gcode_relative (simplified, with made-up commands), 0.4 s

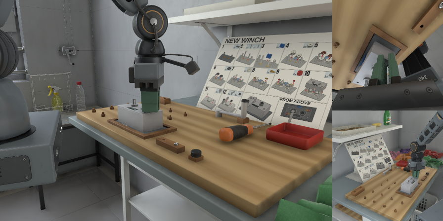R 396 -26 88, 0 1 -100, -45 -89 0, 8. Camera 234 -589 219, 33 92 -24, 94 -34 0

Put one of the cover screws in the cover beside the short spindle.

G91 G1 X-8.0 Y-6.0 Z-0.1 A0.1 B-0.1 C-49.0 S0.0
